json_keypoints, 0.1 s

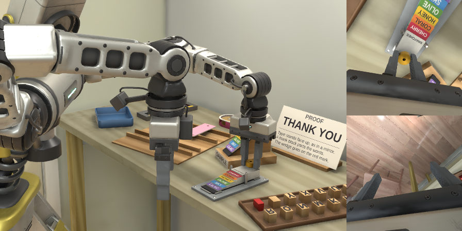R 351 -306 205, 0 0 -100, 0 100 0, 110. L 543 140 49, 0 0 -100, -83 55 0, 25. Base. Camera 411 -1167 608, -5 95 -32, 100 6 1
{"right": {"points": [351.2, -305.7, 324.6, 351.4, -370.7, 204.7, 350.9, -240.7, 204.6]}, "left": {"points": [542.7, 139.2, 168.7, 523.7, 152.0, 48.8, 561.3, 127.2, 48.6]}, "base": [0.0, 0.0, 0.000]}

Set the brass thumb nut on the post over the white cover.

{"right": {"points": [351.3, -305.6, 324.6, 351.6, -370.6, 204.6, 350.8, -240.6, 204.6]}, "left": {"points": [542.4, 140.3, 168.7, 532.5, 158.2, 48.8, 552.2, 123.3, 48.6]}}
